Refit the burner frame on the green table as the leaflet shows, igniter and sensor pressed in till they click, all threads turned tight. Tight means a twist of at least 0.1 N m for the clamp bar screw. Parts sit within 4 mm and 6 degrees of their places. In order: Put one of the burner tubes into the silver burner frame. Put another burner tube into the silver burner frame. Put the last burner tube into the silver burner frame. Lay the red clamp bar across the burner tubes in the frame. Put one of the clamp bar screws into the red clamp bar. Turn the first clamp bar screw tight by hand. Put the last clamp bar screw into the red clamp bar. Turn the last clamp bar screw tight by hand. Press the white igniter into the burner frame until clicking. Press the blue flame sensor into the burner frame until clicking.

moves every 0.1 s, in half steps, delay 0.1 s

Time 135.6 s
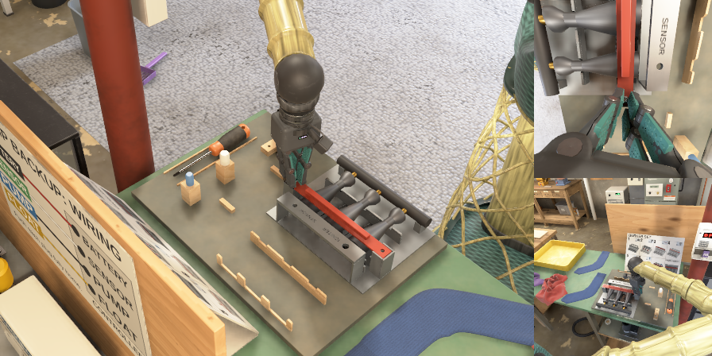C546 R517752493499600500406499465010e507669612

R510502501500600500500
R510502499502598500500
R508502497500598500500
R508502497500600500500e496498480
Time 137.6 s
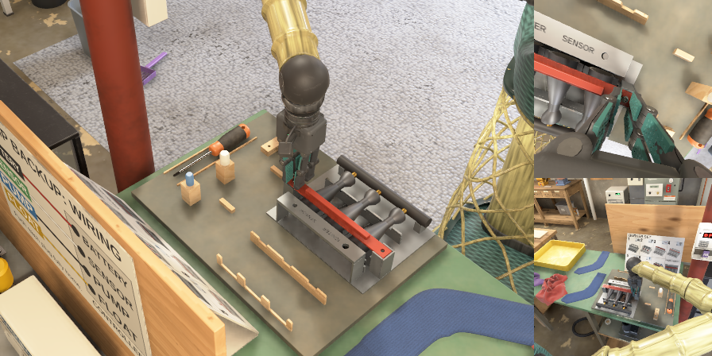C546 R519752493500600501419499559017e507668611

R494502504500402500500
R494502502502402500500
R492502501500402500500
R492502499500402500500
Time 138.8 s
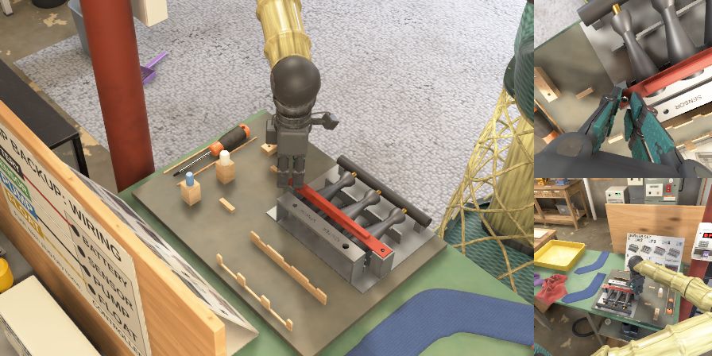C546 R516752491500600499506499400017e507668610

R502502498500470502500
R502502500500494502500
hold
R502502502500526500500
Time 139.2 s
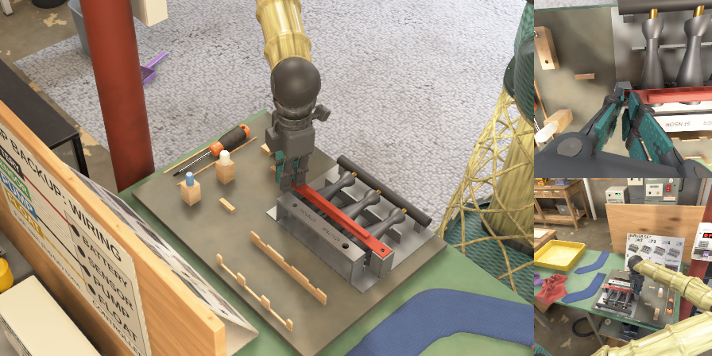C546 R516752490500600499538500408010e506668609

R500502506500568500500
R501502508500594500500
R501502510500600502500
R503502510500600502500
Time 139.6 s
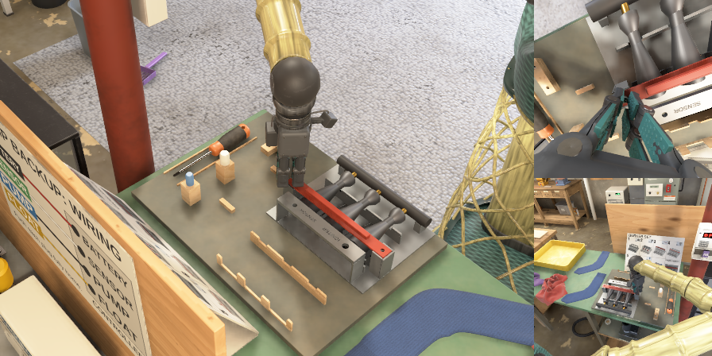C546 R515752491500600500497500400010e507668610

R505502508500600500500
R507502509500600500500e497504488
R508502507500600500500
R510502505500598500500
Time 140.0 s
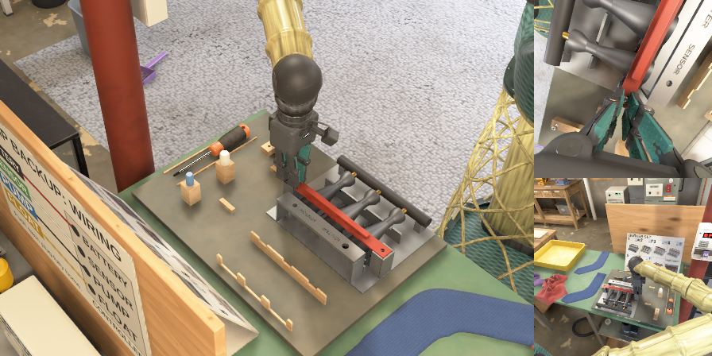C546 R516752493499600500428499430009e507669612

R510502503500598502500
R510502501500598502500
R510502501500598500500
R510502499500600500500
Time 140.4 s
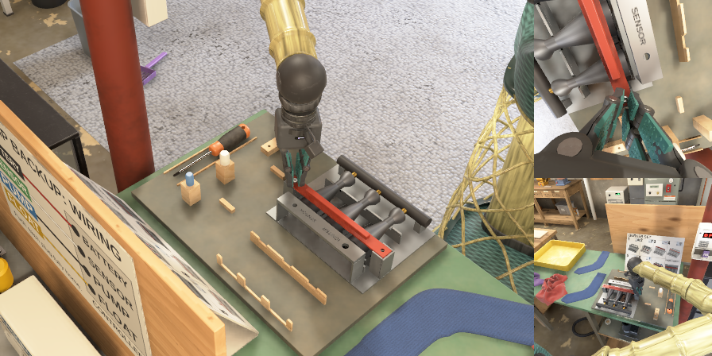C546 R518752494499600501400499499009e507668612

R508502497500598500500e496498480
R508502497500598500500
R506502494500598500500
R506502494500598500500
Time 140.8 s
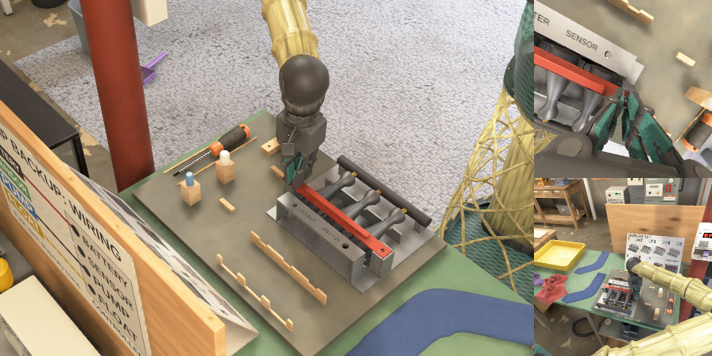C546 R520752493500600501427499568009e507668611

R505502492500598502500
R502502494500586502500
R502502496500548500500
R502502500500516500500
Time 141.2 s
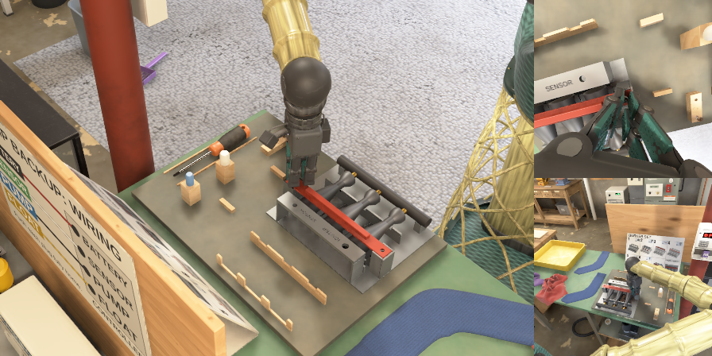C546 R521752491500600501489499599009e507666609

hold
hold
R502502502500496500510
R502502502500486500508
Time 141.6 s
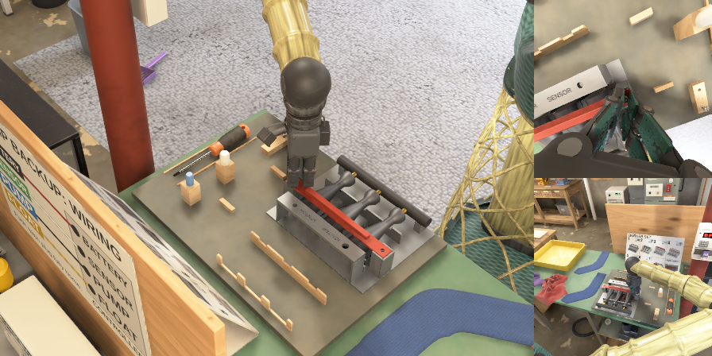C546 R521752491500600501497499600009e507666608

R500502504500452500500
R499504508500418498500e496510494
R499502510500404498500
R497504510500402500500
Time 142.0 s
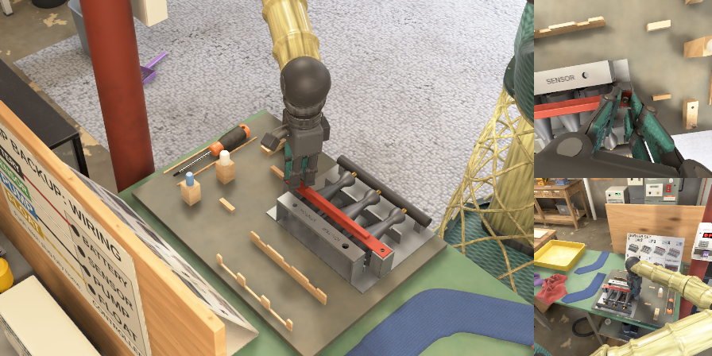C546 R520752492500600501463499593017e507667609

R497504508500402500500
R498502506500402500500
R496504506500402500500
R494502506502402500500
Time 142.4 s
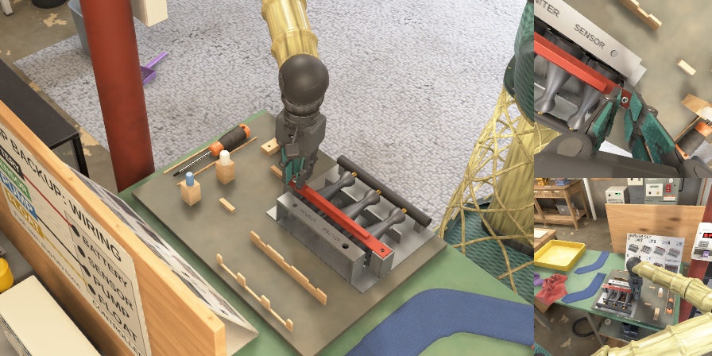C546 R519752493500600500409499542017e507668611

R494502504502402500500e497504488
R492504499500402500500
R492504499500402500500
R494504498500402500500
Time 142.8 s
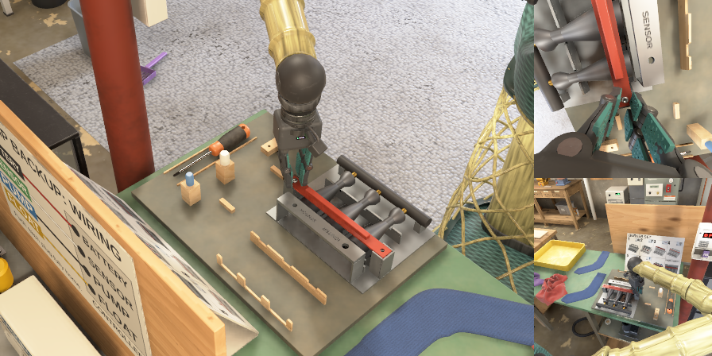C546 R517752493499600500405499469017e507669612

R496502496500402500500
R496502496502402502500
R496502494502402502500
R498502494500402500500
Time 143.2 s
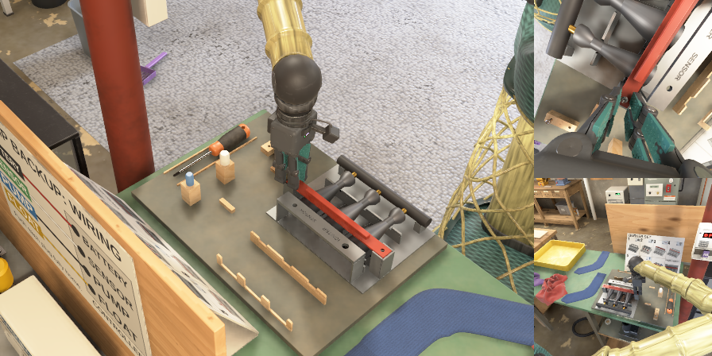C546 R516752492499600500452499412018e507668611

R502504494500404500500e495500482
R503502492500404500483
R502502494500428500500
R502502496500468500500
